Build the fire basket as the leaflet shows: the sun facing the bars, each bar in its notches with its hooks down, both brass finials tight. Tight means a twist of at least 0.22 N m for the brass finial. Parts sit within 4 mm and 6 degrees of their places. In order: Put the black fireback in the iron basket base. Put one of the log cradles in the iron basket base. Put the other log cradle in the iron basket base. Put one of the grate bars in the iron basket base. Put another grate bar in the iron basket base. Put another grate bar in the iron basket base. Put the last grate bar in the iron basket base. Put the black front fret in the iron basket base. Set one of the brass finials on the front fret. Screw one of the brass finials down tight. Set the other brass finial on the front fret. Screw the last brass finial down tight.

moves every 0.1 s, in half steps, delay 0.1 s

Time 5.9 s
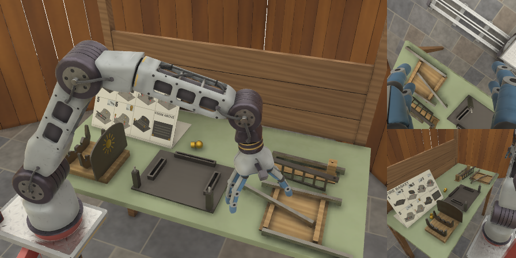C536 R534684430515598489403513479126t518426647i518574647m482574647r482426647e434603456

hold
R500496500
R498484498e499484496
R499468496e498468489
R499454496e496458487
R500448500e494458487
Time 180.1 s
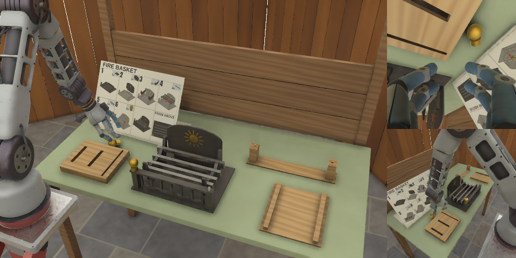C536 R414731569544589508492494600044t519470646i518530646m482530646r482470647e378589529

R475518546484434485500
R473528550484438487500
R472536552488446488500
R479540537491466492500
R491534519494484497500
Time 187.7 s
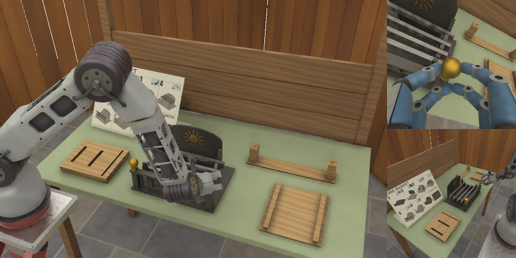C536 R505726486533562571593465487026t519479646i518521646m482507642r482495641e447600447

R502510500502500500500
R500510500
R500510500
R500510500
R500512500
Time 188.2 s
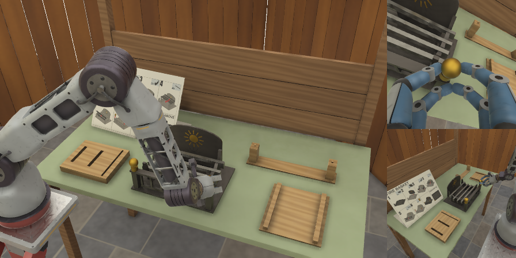C536 R506729486533562571593465487026t519479646i518521646m482507642r482495641e449603447

R498512500
R498508500
R500498500
hold
hold
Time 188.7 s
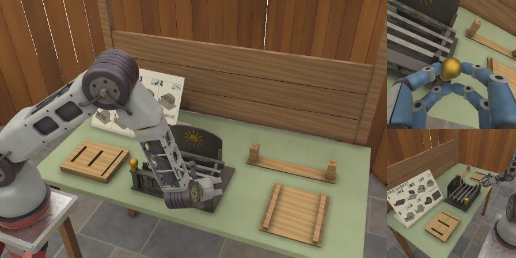C536 R505731486533561571593465487026t519479646i518521646m482507642r482495641e450604446

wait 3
R500500502t500512496i500484495m500494497r500505497
R500500502500500502500t500503499i500496499m500499499r500501499
Rt500499500i500501500m500501500r500499500
hold
Rt500499500m500501500r500499500
R500498500i500501500m500501500r500499500
R497486491498498498500t500496500i500503500m500503500r500497500
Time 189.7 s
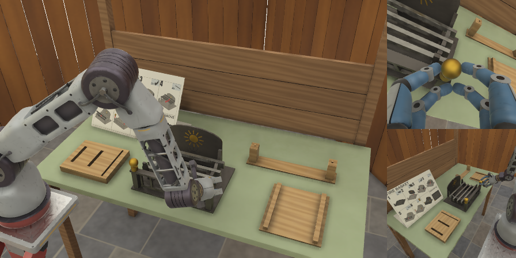C536 R505731486533562571593466487030t518477646i518523646m482509642r482494642e450604447

R494472487494492491500t500492500i500508500m500512503r500487503
R496474491485474481500t500493500i500506500m500516503r500482504
R500488500478456474500t500497500m500515503r500483504
R503496505475446469500t500501500i500500501m500510502r500488502
R503496507473442469500t500502500r500494501
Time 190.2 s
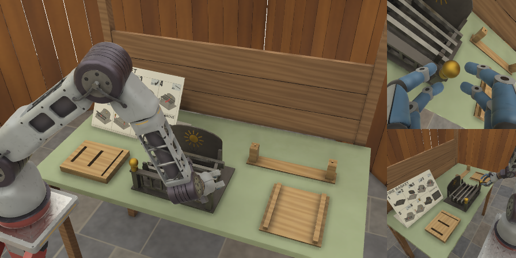C536 R505727485526566570587452513044t518469646i518529646m482524645r482477645e447600446

R503496507473442469500m500503501r500497501
R503496505475442469500r500498501
R503496505475442469500
R501496506475440469500
R501494506477440471500
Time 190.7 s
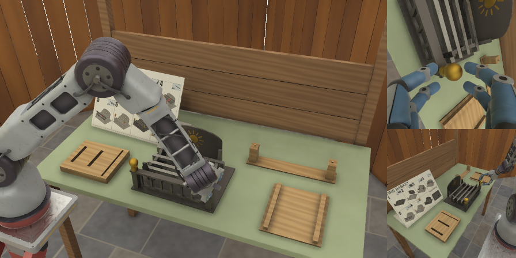C536 R505726486511577563549440564041t518471646i518528647m482528646r482472647e446599450

R503494505477440471500
R503496507477440471500
R501496508476440473500
R501496506478438476500
R501496506478438476500
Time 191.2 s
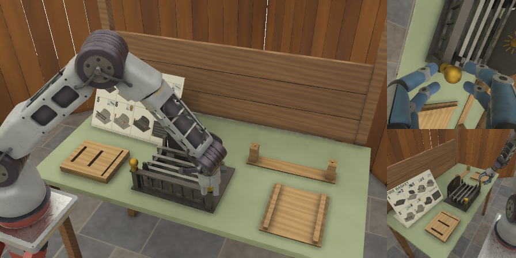C536 R505725487500587549490452587041t518471646i518528647m482528646r482472647e445597457

R501496506478438476500
R501496508478436478500
R503496509477436480500
R501496508479436482500
R499496506479436482500
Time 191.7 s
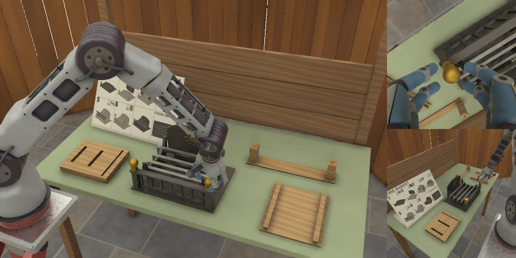C536 R505724489496596529434476571041t518471646i518528647m482528646r482472647e443595464

R501498506479436482500
R501496508479434484500
R501496508478434488500
R499498508480438488500
R499504508481444491500
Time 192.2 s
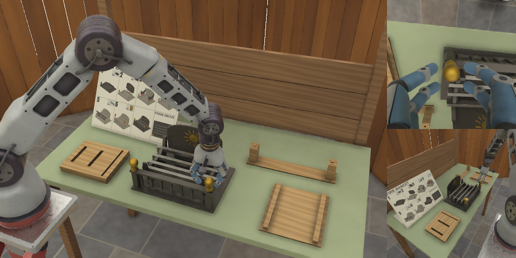C536 R505723490499600508403497522041t518471646i518528647m482528646r482472647e441594472

R499516506487460496500
R502528502492478501500
R500520500
R500508500500498502500
hold
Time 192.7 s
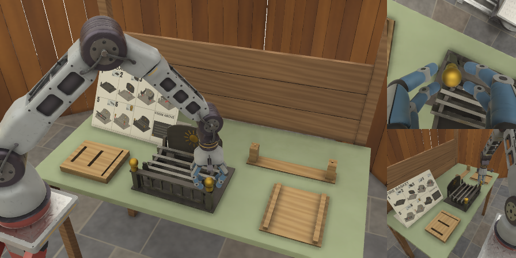C536 R505727490500600500400500497041t518471646i518528647m482528646r482472647e442596476

hold
R498500500t500501500i500497499m500499500r500502500
R498500500500502500500t500505500i500494499m500495500r500505500
Rt500508500i500491500m500492500r500509500
R500502500500502500500t500511500i500489500m500490500r500511500
R500502500500506500500t500511500i500489500m500489500r500512500
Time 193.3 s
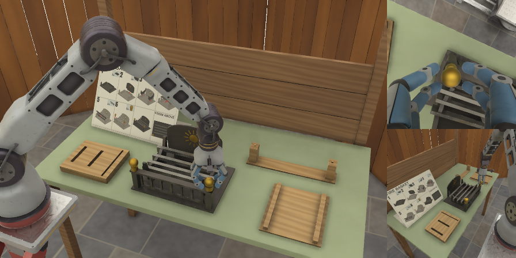C536 R505727490499600500400499497032t518475646i518524646m482524646r482476647e442596476

R500500500500512500500t500502499i500497499m500497499r500504499
R500500500500528500500t500507498i500490497m500490497r500510497
R500500500500550500500t500510496i500485494m500486495r500514494
R500500500500580500500t500506498i500491497m500492498r500508497
R500498500500604500500t500505498i500491497m500494498r500508497
